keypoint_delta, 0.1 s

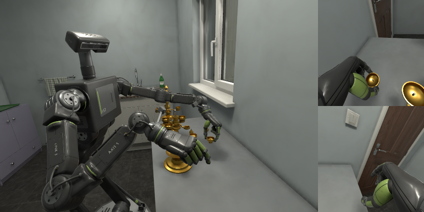R 96 322 436, 46 89 6, 75 -35 -56, 41, tips 15 8 124, 15 85 125, 6 43 74, -10 40 66, -22 39 60. L 252 433 769, -23 94 -26, -75 0 67, 23, tips 15 -20 124, 15 -70 125, 7 -45 62, -10 -43 56, -22 -42 51. Base. Camera 572, -2 28 96, 100 8 0

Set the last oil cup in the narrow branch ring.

R500500500499500501499499501t500500500i500500500m500500500r500500499l500500500 L481455490506499500479499515t501487497i501514497m500500500r500501500l501501500 B500500500
